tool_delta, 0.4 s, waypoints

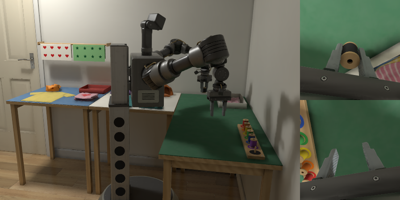R 351 424 1382, 0 100 -1, -100 0 -9, 51. L 425 473 2149, 0 100 0, 87 0 50, 31. Base. Camera 1332, 0 25 97, 100 -1 0

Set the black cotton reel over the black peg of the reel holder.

R500500500 L348467497500500473491 B500500500
